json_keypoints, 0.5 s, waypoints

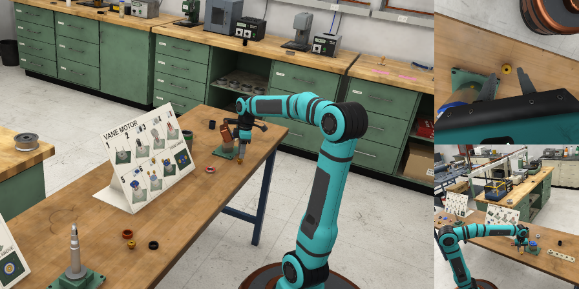R 389 -407 56, 0 0 -100, -27 96 0, 44. Camera 267 1308 924, 12 -89 -44, -98 -18 11
{"arm": {"points": [388.9, -408.0, 176.5, 397.3, -438.3, 56.3, 380.2, -376.6, 56.6]}}

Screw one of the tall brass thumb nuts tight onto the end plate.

{"arm": {"points": [388.8, -408.5, 144.3, 397.3, -439.0, 24.2, 380.3, -377.3, 24.4]}}
